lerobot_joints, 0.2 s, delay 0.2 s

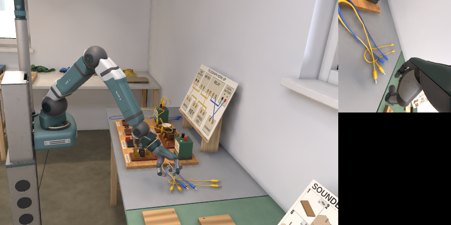R joints 45 36 111 -15 -44, 479 -440 75, -8 -51 -85, 98 -20 3, 14, tips 17 26 107, 17 68 108, 6 43 74. Torso joints 649. Base. Camera 0 -1443 755, 39 86 -33, 92 -39 7
{"j1.pos": 45.2, "j2.pos": 36.2, "j3.pos": 110.7, "j4.pos": -15.4, "j5.pos": -43.8, "grip.pos": 15, "thumb_x.pos": 16.9, "thumb_y.pos": 26.3, "thumb_z.pos": 106.5, "index_x.pos": 17.3, "index_y.pos": 67.6, "index_z.pos": 107.6, "middle_x.pos": 6.2, "middle_y.pos": 43.2, "middle_z.pos": 74.2, "t1.pos": 649.0, "forward.pos": 0.0, "left.pos": 0.0, "turn_left.pos": 0.0}

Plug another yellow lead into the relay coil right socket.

{"j1.pos": 44.2, "j2.pos": 38.3, "j3.pos": 113.4, "j4.pos": -23.3, "j5.pos": -50.5, "grip.pos": 15, "thumb_x.pos": 17.2, "thumb_y.pos": 26.3, "thumb_z.pos": 106.7, "index_x.pos": 17.2, "index_y.pos": 67.4, "index_z.pos": 107.7, "middle_x.pos": 6.9, "middle_y.pos": 43.3, "middle_z.pos": 74.5, "t1.pos": 649.0, "forward.pos": 0.1, "left.pos": 0.0, "turn_left.pos": 0.0}
